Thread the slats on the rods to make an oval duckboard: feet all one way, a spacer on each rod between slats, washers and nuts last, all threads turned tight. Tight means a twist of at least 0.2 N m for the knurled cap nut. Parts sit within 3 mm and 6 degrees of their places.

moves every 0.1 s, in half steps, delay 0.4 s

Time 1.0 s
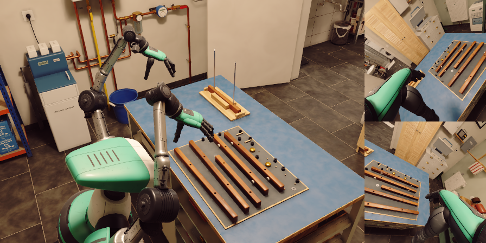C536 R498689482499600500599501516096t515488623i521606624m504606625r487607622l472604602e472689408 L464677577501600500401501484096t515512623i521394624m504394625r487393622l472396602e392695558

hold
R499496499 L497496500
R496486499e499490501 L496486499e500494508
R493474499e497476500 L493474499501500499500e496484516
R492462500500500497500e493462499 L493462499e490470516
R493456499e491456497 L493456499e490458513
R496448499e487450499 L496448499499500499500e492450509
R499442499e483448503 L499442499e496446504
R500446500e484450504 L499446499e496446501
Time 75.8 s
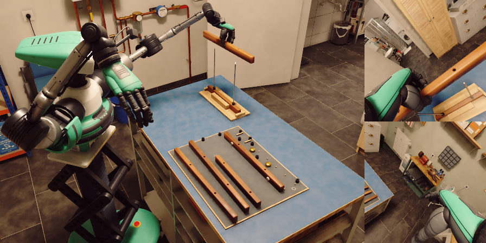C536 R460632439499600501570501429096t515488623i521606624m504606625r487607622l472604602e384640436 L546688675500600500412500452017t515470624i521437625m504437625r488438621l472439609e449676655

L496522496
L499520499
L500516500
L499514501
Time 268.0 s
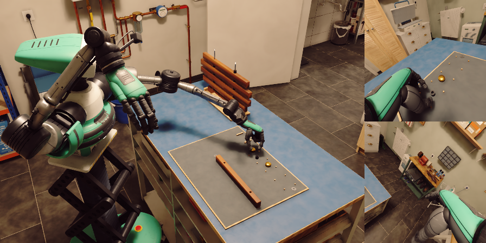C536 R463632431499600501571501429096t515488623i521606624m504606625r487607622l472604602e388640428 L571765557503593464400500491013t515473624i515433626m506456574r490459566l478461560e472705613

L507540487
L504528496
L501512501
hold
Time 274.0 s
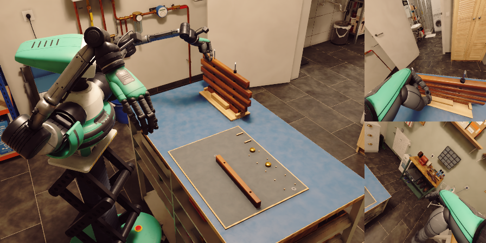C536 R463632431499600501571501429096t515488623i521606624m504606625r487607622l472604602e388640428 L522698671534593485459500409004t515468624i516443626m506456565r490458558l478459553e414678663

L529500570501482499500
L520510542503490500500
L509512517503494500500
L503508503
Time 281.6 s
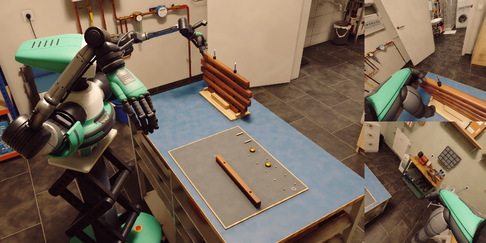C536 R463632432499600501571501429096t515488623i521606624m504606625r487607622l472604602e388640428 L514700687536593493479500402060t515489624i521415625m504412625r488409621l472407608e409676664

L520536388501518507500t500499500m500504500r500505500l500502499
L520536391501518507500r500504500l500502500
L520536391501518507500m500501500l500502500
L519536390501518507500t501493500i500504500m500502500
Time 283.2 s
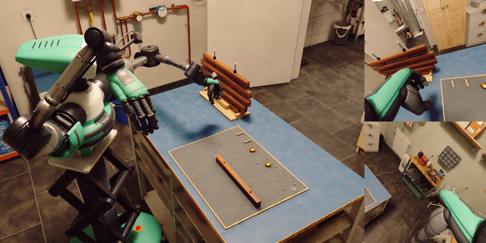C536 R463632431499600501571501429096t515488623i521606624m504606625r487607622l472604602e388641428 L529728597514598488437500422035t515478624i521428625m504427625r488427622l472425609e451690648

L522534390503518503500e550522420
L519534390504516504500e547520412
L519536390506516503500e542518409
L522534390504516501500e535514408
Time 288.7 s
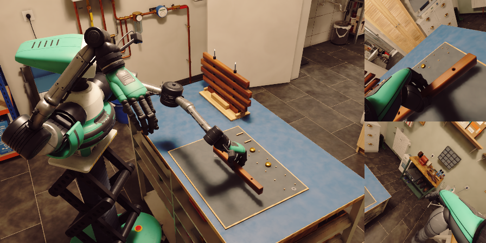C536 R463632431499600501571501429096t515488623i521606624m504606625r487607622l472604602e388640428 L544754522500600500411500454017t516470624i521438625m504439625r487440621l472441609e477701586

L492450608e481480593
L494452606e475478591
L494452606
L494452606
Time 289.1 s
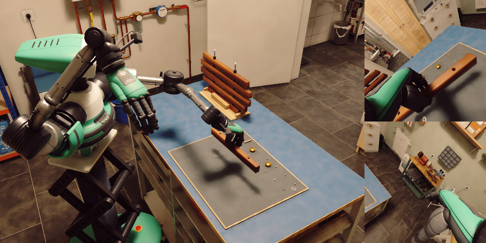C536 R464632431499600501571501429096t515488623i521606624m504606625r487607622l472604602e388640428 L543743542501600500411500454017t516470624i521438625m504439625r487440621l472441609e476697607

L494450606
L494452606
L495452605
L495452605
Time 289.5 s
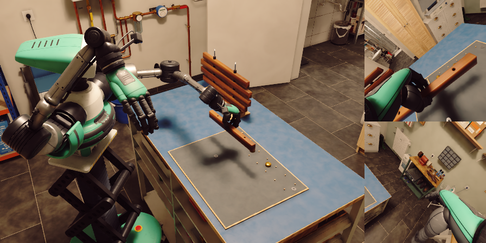C536 R463632431499600501571501429096t515488623i521606624m504606625r487607622l472604602e388640428 L542734564501600499411500454017t516470624i521438625m504439625r487440621l473442609e470693625

L495452605503498500500e451476556
L494452603e449476551
L494450603t498485495m501505498r501503499e454476544
L494452606
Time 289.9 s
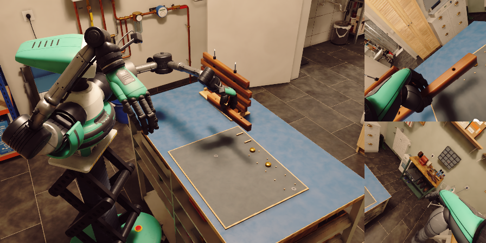C536 R463632432499600501571501429096t515488623i521606624m504606625r487607622l472604602e388640428 L540724586500600499411500455017t516470624i521438625m504439625r487440621l473442609e460690639

L495452605
L495450605
L495452605501500501500
L495450605
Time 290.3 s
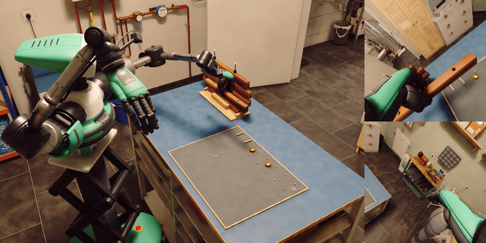C536 R463632431499600501571501429096t515488623i521606624m504606625r487607622l472604602e388641428 L539714608501600500411500454017t516471624i521438625m504439625r487440621l473442609e450685649

L494450603
L494450603
L495452605
L499452603
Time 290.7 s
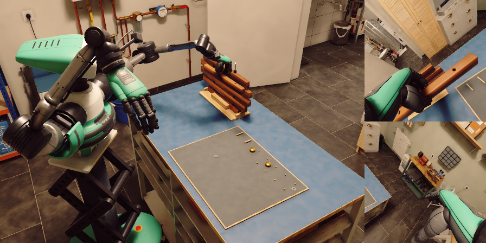C536 R463632432499600501571501429096t515488623i521606624m504606625r487607622l472604602e388641428 L538704629500600500411500454017t516471624i521438625m504439625r488440621l473442609e443683654

L509460599
L520466590
L535476582e538488478
L544486569e549484470
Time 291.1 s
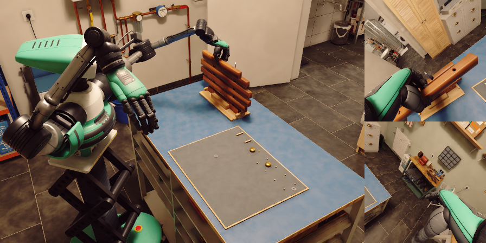C536 R463632431499600501571501429096t515488623i521606624m504606625r487607622l472604602e388641428 L537694651500600499411500454017t516471624i521438625m504439625r488440621l473442609e439682656

L540494548e545484471
L527498527e534490474
L514498511503498500500e518494487
L506498503e508496491
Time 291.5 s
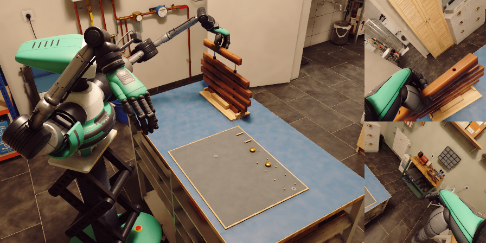C536 R463632432499600501571501429096t515488623i521606624m504606625r487607622l472604602e388640428 L541689669500600499411499455017t516471624i521438625m504439625r488440621l473442609e447679651

L503496500e503498497
Le501500499
hold
hold
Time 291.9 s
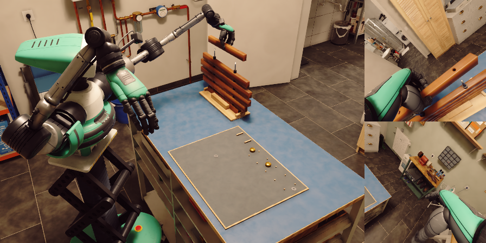C536 R464632432499600501571501429096t515488623i521606624m504606625r487607622l472604602e387640427 L546689675499600499411499454017t516471624i521438625m504439625r488440621l473442609e451678648

hold
L496502496499502499500
L491508494
L489514494500504500500
L487518493499506501500
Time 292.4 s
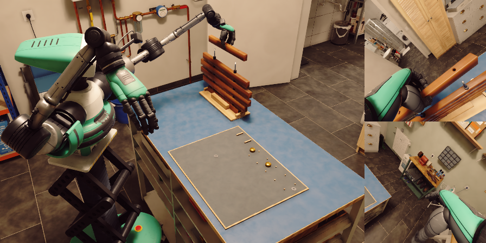C536 R464632431499600501571501429096t515488623i521606624m504606625r487607622l472604602e387640427 L547689675499600500411499454017t516471624i521438625m504439625r488440621l473442609e452678647

L490518493
L496516496
L499516499
L499514499
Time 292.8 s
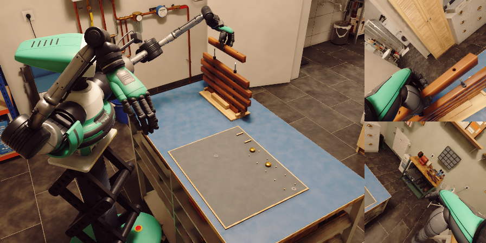C536 R463632432499600501571501429096t515488623i521606624m504606625r487607622l472604602e387640427 L545691674500600499410499457017t516471624i521438625m504439625r488440621l473442609e448679650

L499512499
L500508497
L500504500
hold
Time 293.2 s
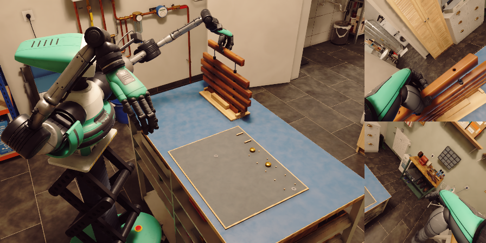C536 R463632432499600501571501429096t515488623i521606624m504606625r487607622l472604602e387640427 L544695673499600499410499457017t515471624i521438625m504439625r488440621l473442609e446681652

hold
hold
L500508497
L500522497501502499500
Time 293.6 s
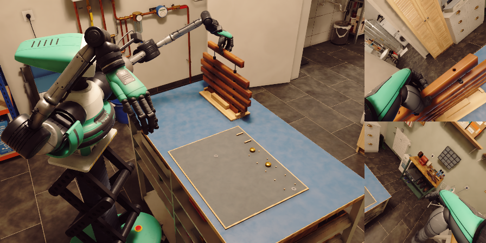C536 R463632432499600501571501429096t515488623i521606624m504606625r487607622l472604602e387640427 L544697673499600499410499457017t515471624i521438625m504439625r488440621l473442609e446681652

L500538497i499508498l501501500
L501544499503500497500
L500536497
L500524497
hold
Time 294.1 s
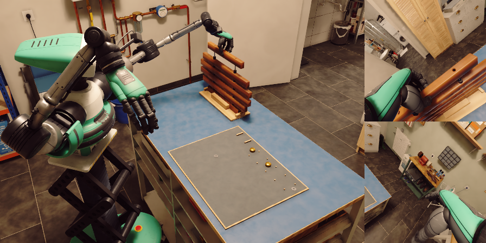C536 R463632432499600501571501429096t515488623i521606624m504606625r487607622l472604602e387640427 L544700673500600499409500458017t515471624i521438625m504439625r488440621l473442609e444682653

hold
hold
hold
L501502499t500492498i500504499m500503499r500501500
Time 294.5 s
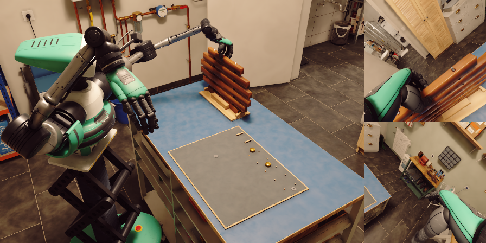C536 R463632432499600501571501429096t515488623i521606624m504606625r487607622l472604602e387640427 L544706673501600501410501457017t515471624i520438625m504439625r488440621l473443609e441683655

Lt501500500i500501500m500501500r500500501
Lt500501500i500499500m500499500r500499500l500499500
Lt500501500i500498500m500498500r500498500l500498500
L500502500t500501500i500497500m500497500r500497499l500497500
Lt500502500i500497500m500497500r500497500l500497500
Lt500507500i500492500m500491500r500490500l500489500
Lt500506500l500489500
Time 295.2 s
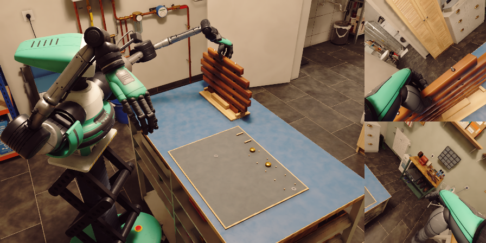C536 R463632431499600501571501429096t515488623i521606624m504606625r487607622l472604602e387640427 L544706673501600501410501457020t515473624i520437625m504438625r488439622l473442609e441683655

Lt500503500r500493500l500490500
Li501498500l499494500
Lt501500500
hold
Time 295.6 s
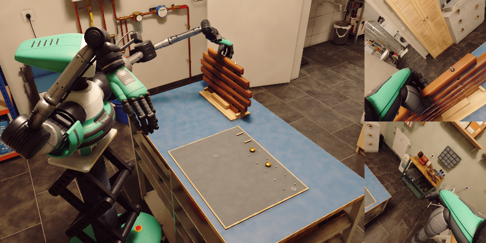C536 R463632431499600501571501429096t515488623i521606624m504606625r487607622l472604602e387640427 L544706673501600501410501457031t514477624i520431625m504431625r488432622l473434609e441683655

L500494500l500499500
L500486500
L500474500
L500460500501500501500
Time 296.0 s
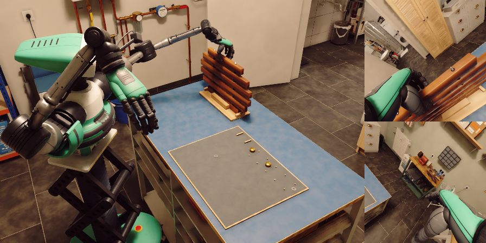C536 R463632431499600501571501429096t515488623i521606624m504606625r487607622l472604602e387640427 L544706673501600501410501457036t515479624i521428625m504428625r488428622l472426609e441683655

L499458501500498503500
L500466500
L500480500
hold
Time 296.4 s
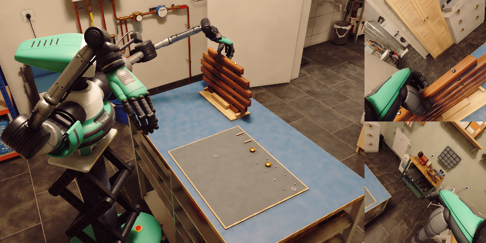C536 R463632432499600501571501429096t515488623i521606624m504606625r487607622l472604602e387640427 L544703673501600500410501457036t515479624i521428625m504428625r488427622l472425609e443682654

hold
hold
Lt500501500i500498500
Lt500508502i499490502m500508496r500505498l500501500
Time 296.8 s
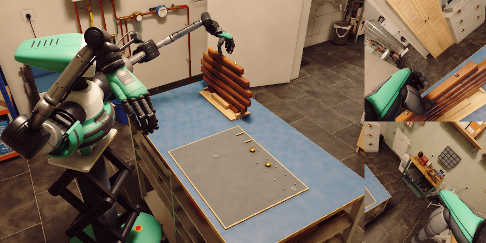C536 R463632431499600501571501429096t515488623i521606624m504606625r487607622l472604602e387640427 L544697673500600500410500457036t515479624i521428625m504428625r488427622l472425609e445682652

Lt500520502i497478501m501524477r501519486l503515496
Lt500527500i495473499m501526462r502530467l506532481
Lt500524497i498481498m499516462r502526454l506532462
Li498487497m501506473r502511462l505517458
Lt500507498i498495498m501502490r501502479l501503473
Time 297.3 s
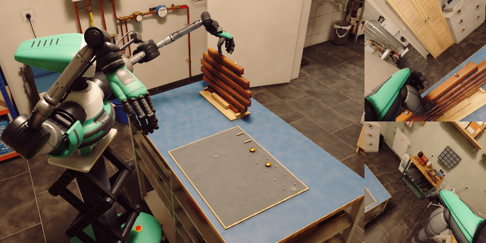C536 R463632431499600501571501429096t515488623i521606624m504606625r487607622l472604602e387640427 L544697673500600500410500457045t515488626i520416627m506439618r488436617l473430609e445682652

Li497497499m501501494l500500490
Lr500500498l500500498
Lr500500499l500500498
L493496496t500495501i500506501l500500497
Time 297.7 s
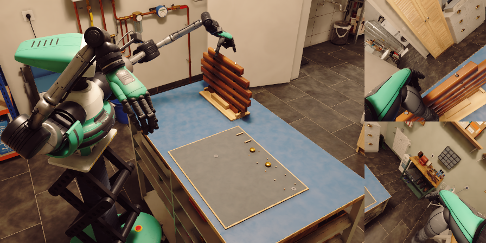C536 R463632431499600501571501429096t515488623i521606624m504606625r487607622l472604602e387640427 L544697673500600500410500457070t515511623i518396625m506456577r490460569l479461564e445682652

L479488487t500489502i500512502
L460484472t500488501i500516497
L446484452t500489499i500513493
L443496435t500490494i500512487
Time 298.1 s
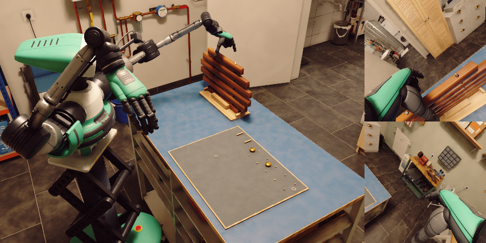C536 R463632431499600501571501429096t515488623i521606624m504606625r487607622l472604602e387640427 L544697673500600500410500457070t515511623i515396624m506457575r490460567l479461561e445682653

L453514423497502500500t500489487i501511486
L467534414t501489484i501510490
L482552407499502501500t501490488i501510496
L491562401499502501500t501488494i500502499
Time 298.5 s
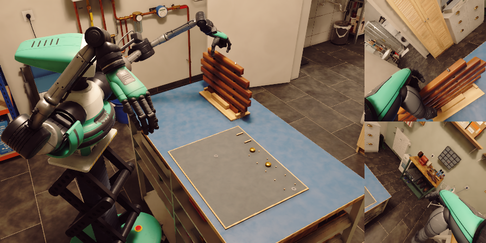C536 R463632432499600501571501429096t515488623i521606624m504606625r487607622l472604602e387640427 L535694664501600501410501456044t515496623i515416618m506457575r490460567l479461560e435681658

L494566401499504501500t500492498i500502499
L494566401t500499499i501504499m500500499r500499499
L492566400i501503500
L492564400497502500500t500499500
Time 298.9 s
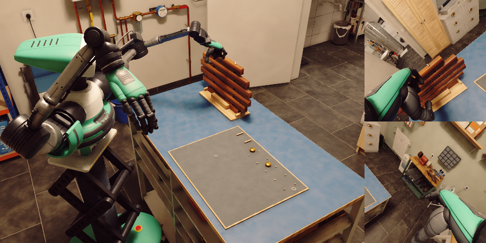C536 R463632431499600501571501429096t515488623i521606624m504606625r487607622l472604602e387640427 L530703645501600501410501457024t517482607i517428608m506457575r490460567l479461560e430681660

L494564401
L494566401499502501500t500496500m500500501
L494566401t500498499i500503499m500500499e547522478
L494564401500502500500t500499500i499500500m500500501e549518473
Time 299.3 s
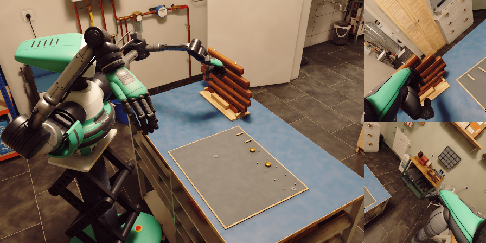C536 R463632431499600501571501429096t515488623i521606624m504606625r487607622l472604602e387640427 L529717625501600501409501459021t516479606i517431608m506457574r490459566l479461560e434683658

L495562402499502499500
L494564404m500500501
L492566402499502501500
L494564401
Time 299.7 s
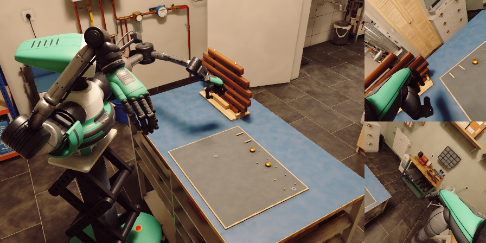C536 R463632431499600501571501429096t515488623i521606624m504606625r487607622l472604602e388640428 L528731605500600500409500459016t516476606i517432607m506457574r490459566l479461560e443687654

L494564401500502500500
L492566405
L494568412499502499500e542534440
L497572424e535532445
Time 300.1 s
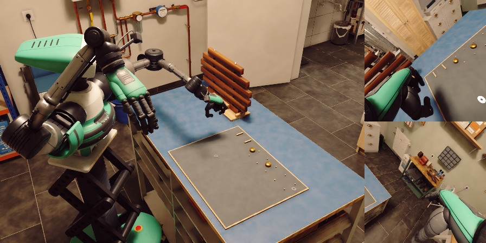C536 R463632432499600501571501429096t515488623i521606624m504606625r487607622l472604602e388640428 L527744584500600500408500460017t516476607i517431608m506457575r490459566l479461560e455694644

L497574438
L495564453
L497540472500502500500
L500518486
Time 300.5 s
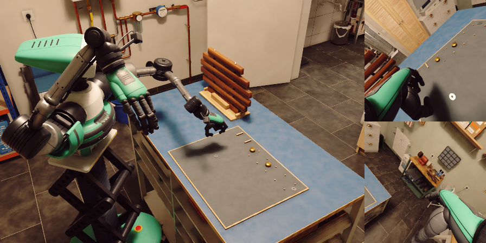C536 R463632431499600501571501429096t515488623i521606624m504606625r487607622l472604602e388640428 L526759566500600500408500461017t516476607i517431608m506457575r490459566l479461560e464701632

hold
L499502499
hold
L500500500
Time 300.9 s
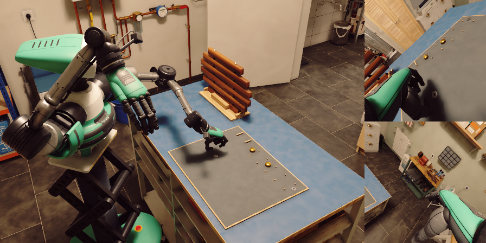C536 R463632431499600501571501429096t515488623i521606624m504606625r487607622l472604602e388640428 L526769559500600501407500462017t516476607i517431608m506457575r490459566l479461560e466706626

hold
hold
L500508500
L499518499
L499530496
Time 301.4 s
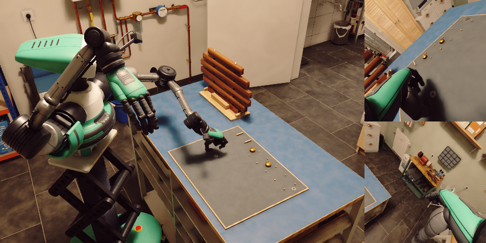C536 R463632431499600501571501429096t515488623i521606624m504606625r487607622l472604602e388640428 L526769559500600500407500462017t516476607i517431608m506457575r490459566l479461560e466706625

L500536497497498500500
L500534497
L500524500
L499516499
L499510501
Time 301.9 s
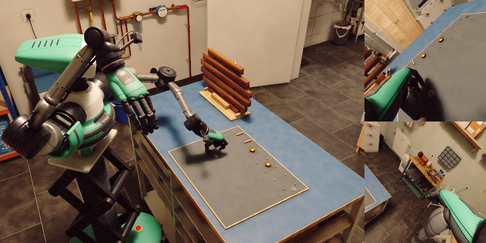C536 R463632431499600501571501429096t515488623i521606624m504606625r487607622l472604602e388640428 L526774558500600500407500462017t516476607i517431608m506457575r490459566l479461560e466709624

L500504500
hold
hold
hold
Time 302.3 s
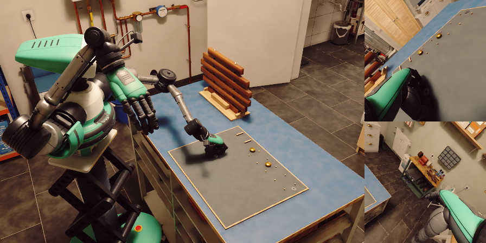C536 R463632431499600501571501429096t515488623i521606624m504606625r487607622l472604602e388640428 L526779558500600499408500461017t516476607i517431608m506457575r490459566l479461560e466710624

L500500500
hold
L500502500
L500502500
L500502500
hold
Lt501500500
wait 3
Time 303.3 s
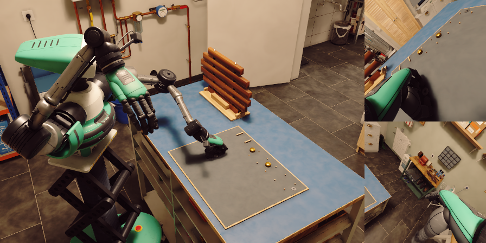C536 R463632431499600501571501429096t515488623i521606624m504606625r487607622l472604602e388640428 L526779558500600499408500461017t517476606i517431607m506457575r490459566l479461560e466711623

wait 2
Lt501495500i501504501
L499500501
Li500505500
Lt500498500i500505500
Li500505500
Lt500498500i501505500
Lt500497500i501505500
Lt500496500i501505500
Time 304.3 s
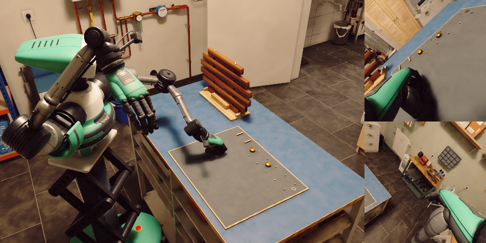C536 R463632431499600501571501429096t515488623i521606624m504606625r487607622l472604602e388640428 L526779558500600499408500462010t518471607i518435608m506457575r490459566l479461560e466711624

L500502500t500500499i500501499
Lt500498498i500503498m500500498r500500499l500500498
Lt500497498m500500497r500500497
Lt500496498i500504498m500500497l501500497
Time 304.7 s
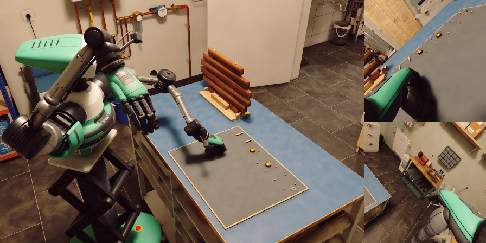C536 R463632431499600501571501429096t515488623i521606624m504606625r487607622l472604602e388640428 L526779558500600499408500461006t518469607i518440608m506457575r490459566l479461560e466710624

Lm500500497r499500497
Li501505498m500500497r499500497l501499498
Lm500500497l500500498
L500500500m500500497r500500497l500500498
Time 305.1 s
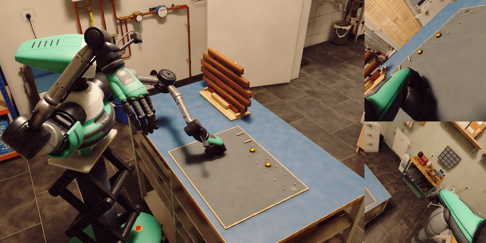C536 R463632431499600501571501429096t515488623i521606624m504606625r487607622l472604602e388640428 L525779558500600499408500462006t518469607i518440608m506457572r491459564l479461558e466711624

L500496500
L500488500501502501500m500500497r500499498l500499498
L501474501
L501452507
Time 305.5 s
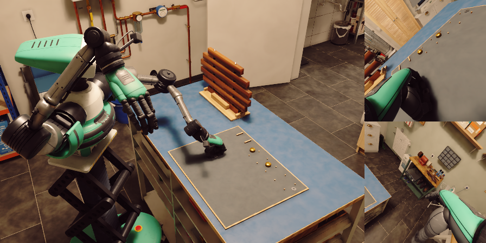C536 R463632431499600501571501429096t515488623i521606624m504606625r487607622l472604602e388640428 L525779558500600499408500462006t518469607i518440608m506457569r490460561l479460555e466711624

L500428517501498499500m500499499r500499499l500499499
L500414534501496499500
L502414549500494500500
L502422569501492501500e478456551
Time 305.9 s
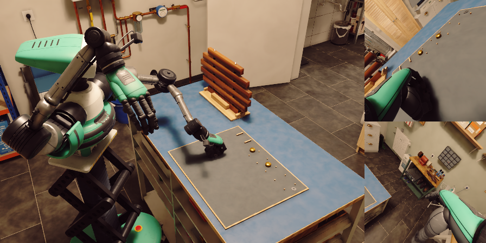C536 R463632431499600501571501429096t515488623i521606624m504606625r487607622l472604602e388640428 L526776558500600500407500462006t518468607i518439608m506457565r490459558l478460553e466709625

L503432585501492501500
L505438595501490501500
L505442600500490500500
L506440602500490500500
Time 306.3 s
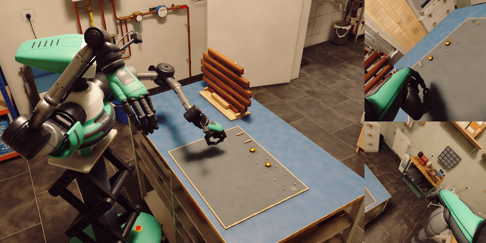C536 R463632431499600501571501429096t515488623i521606624m504606625r487607622l472604602e388640428 L526759566501600500409500459006t518468607i518439608m506456565r490458558l478459552e463701633

L505442600501490501500
L505442600501488501500
L505442600501488501500
L506440602500490500500
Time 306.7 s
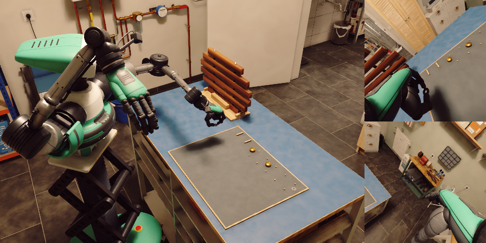C536 R463632431499600501571501429096t515488623i521606624m504606625r487607622l472604602e388640428 L526746586501600500412501453006t518468607i518439608m506456565r490458558l478459552e453694646

L506440602500490500500
L505442600501488501500
L505442600501488501500
L505440600500490500500
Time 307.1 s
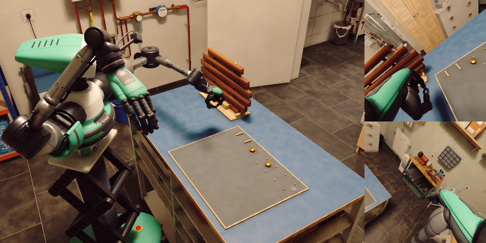C536 R463632431499600501571501429096t515488623i521606624m504606625r487607622l472604602e388640428 L527734607500600500416500447006t518468607i518439608m506456565r490458558l478459552e443688654

L506440602501490499500
L506440602503490500500
L505440600503488500500
L505440600501488499500
